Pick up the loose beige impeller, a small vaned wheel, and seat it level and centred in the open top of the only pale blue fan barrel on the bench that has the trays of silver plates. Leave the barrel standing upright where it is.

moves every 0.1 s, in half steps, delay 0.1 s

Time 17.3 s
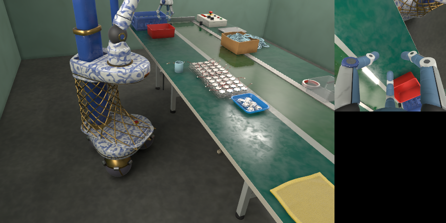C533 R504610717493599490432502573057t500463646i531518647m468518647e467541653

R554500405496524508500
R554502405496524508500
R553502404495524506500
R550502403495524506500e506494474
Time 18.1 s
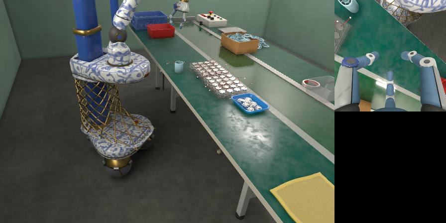C533 R524612676478597490463501593057t500463646i531518647m468518647e470538638

R528510396496524508500
R526512395496524508500
R518514396495524506500
R512516393495524506500
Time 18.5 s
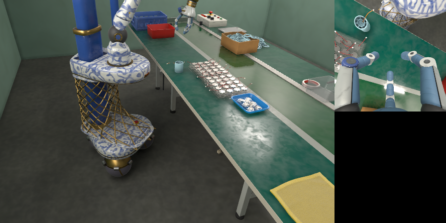C533 R530614654471595493480502598057t500463646i531518647m468518647e473539631

R506520392495524506500
R500522393496524508500
R494522395494524509500
R488524394494524509500
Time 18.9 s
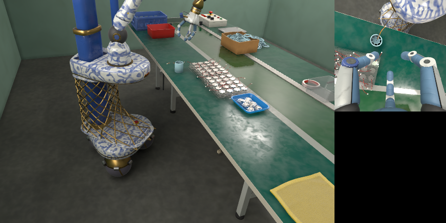C533 R530618631465594496498504600057t500463646i531518647m468518647e475539624

R482526396495524506500
R476526398495524506500
R471528401495524506500
R467530402496524508500
